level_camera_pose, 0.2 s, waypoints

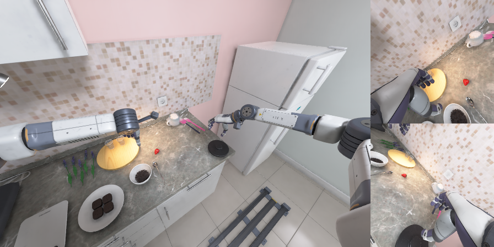R 182 500 529, -13 99 8, -80 -15 58, 66, tips 15 6 124, 21 87 125, 4 88 125, -12 88 122, -27 89 109. L -240 447 417, -2 100 3, 54 4 -84, 56, tips 15 -11 124, 21 -82 125, 4 -83 125, -12 -83 122, -27 -85 109. Base. Head -8 40. Camera 1625, 0 64 77, 100 0 0
R545625382487599508420485558066t500500500i500500500m500500500r500500500l500500500 L440612354498600503554504416056t500500500i500500500m500500500r500500500l500500500 B500500500 E500500

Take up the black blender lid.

R551637386494600504423493564066 L443623363498600502563503423056t500501500
